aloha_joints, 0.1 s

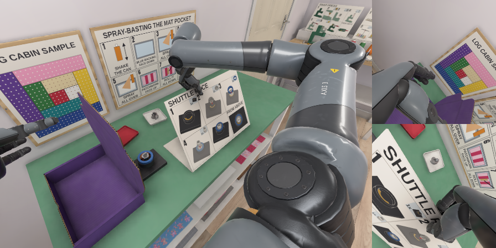R joints 62 98 -62 106 80 -83 11, 509 -506 241, -44 -42 -79, 87 1 -49, 0, tips 17 39 123, 24 52 125, 6 53 124, -13 53 121. L joints 71 63 -47 128 -132 76 -16, 531 -6 350, 53 -78 -32, -66 -62 43, 96, tips 17 13 122, 29 -106 123, 6 -107 125, -18 -107 121. Torso joints 662. Base. Camera 111 -58 604, 54 -52 -66, -69 -72 0
[1.233, 1.098, -0.822, 2.235, -2.306, 1.321, -0.285, 1.00, 0.017, 0.013, 0.122, 0.029, -0.106, 0.123, 0.006, -0.107, 0.125, -0.018, -0.107, 0.121, 1.075, 1.712, -1.080, 1.844, 1.389, -1.450, 0.196, 0.00, 0.017, 0.039, 0.123, 0.024, 0.052, 0.125, 0.006, 0.053, 0.124, -0.013, 0.053, 0.121, 0.662, 0.000, 0.000, 0.000]

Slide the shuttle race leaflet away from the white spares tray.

[1.233, 1.098, -0.822, 2.235, -2.306, 1.322, -0.285, 1.00, 0.017, 0.013, 0.122, 0.029, -0.106, 0.124, 0.006, -0.107, 0.125, -0.018, -0.107, 0.121, 1.071, 1.714, -1.080, 1.837, 1.386, -1.444, 0.188, 0.00, 0.020, 0.063, 0.112, 0.023, 0.036, 0.118, 0.006, 0.049, 0.121, -0.013, 0.049, 0.119, 0.662, 0.000, 0.000, 0.000]
